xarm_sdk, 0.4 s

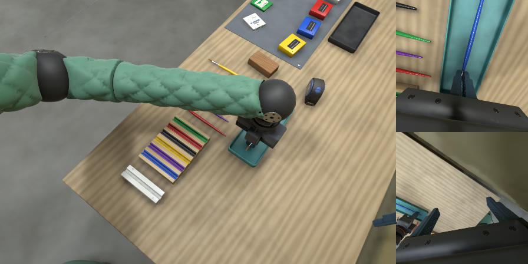R 864 143 246, 0 0 -100, 0 -100 0, 110. L 758 461 19, 0 0 -100, 70 -71 0, 5. Camera 548 190 679, 9 43 -90, 99 -14 3
right.set_servo_cartesian([864.5, 142.8, 245.9, 179.8, 0.1, -0.1])
right.set_gripper_position(850)
left.set_servo_cartesian([757.8, 461.5, 18.7, 179.8, -0.1, 44.7])
left.set_gripper_position(35)

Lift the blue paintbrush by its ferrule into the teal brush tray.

right.set_servo_cartesian([864.0, 142.6, 246.0, 179.8, 0.2, 0.0])
left.set_servo_cartesian([758.0, 461.7, 19.0, 179.8, -0.1, 44.7])
left.set_gripper_position(197)
